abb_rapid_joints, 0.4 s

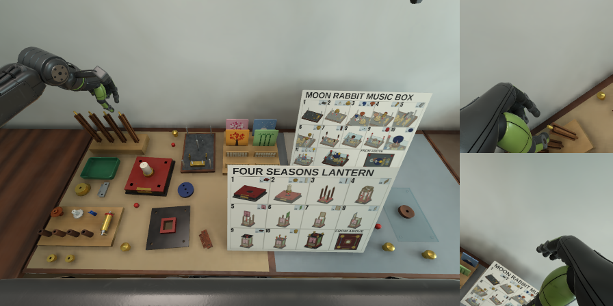R joints 116 49 -74 83 82 -97 32, 530 -289 572, -1 0 -100, 100 0 -1, 96, tips 15 -12 123, 21 106 124, 4 106 125, -13 107 122, -28 104 102. L joints 72 60 -72 81 68 -56 21, 600 384 240, 0 0 -100, -100 4 0, 15, tips 15 -25 124, 16 -68 125, 7 -43 74, -10 -40 66, -22 -39 60. Torso joints 475. Base. Head 0 55. Camera 97 1 682, 57 0 -82, 0 -100 0
T_ROB_R: MoveAbsJ [116.4,48.5,-73.7,82.6,82.0,-97.4,32.4], vmax, fine, tool0;
T_ROB_R: g_MoveTo 96.0;
T_ROB_R: Set_thumb [15.0,-12.1,123.1];
T_ROB_R: Set_index [21.1,105.7,124.2];
T_ROB_R: Set_middle [4.0,106.4,125.3];
T_ROB_R: Set_ring [-12.5,106.7,121.6];
T_ROB_R: Set_little [-28.1,104.4,102.2];
T_ROB_L: MoveAbsJ [72.0,59.6,-71.7,80.9,68.0,-56.1,21.4], vmax, fine, tool0;
T_ROB_L: g_MoveTo 15.5;
T_ROB_L: Set_thumb [15.4,-25.4,124.0];
T_ROB_L: Set_index [15.7,-68.4,125.3];
T_ROB_L: Set_middle [6.5,-43.4,73.7];
T_ROB_L: Set_ring [-10.0,-40.2,65.6];
T_ROB_L: Set_little [-21.6,-38.9,59.5];
Set_torso [474.6];
Set_base [0.0,0.0,0.0];
Set_head [0.1,55.0];

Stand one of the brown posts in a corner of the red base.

T_ROB_R: MoveAbsJ [116.4,48.5,-73.7,82.5,82.0,-97.4,32.4], vmax, fine, tool0;
T_ROB_R: Set_thumb [14.9,-12.0,123.1];
T_ROB_R: Set_index [21.1,105.6,124.3];
T_ROB_R: Set_middle [3.9,106.3,125.3];
T_ROB_R: Set_ring [-12.6,106.7,121.6];
T_ROB_L: MoveAbsJ [70.8,59.0,-71.9,79.9,67.4,-54.5,21.4], vmax, fine, tool0;
T_ROB_L: g_MoveTo 17.4;
T_ROB_L: Set_thumb [15.2,-24.7,124.3];
T_ROB_L: Set_index [15.4,-69.2,125.5];
T_ROB_L: Set_middle [6.0,-43.6,74.4];
T_ROB_L: Set_ring [-9.5,-40.3,66.0];
T_ROB_L: Set_little [-21.5,-38.9,60.2];
Set_base [0.1,0.0,0.0];
Set_head [-0.1,54.9];
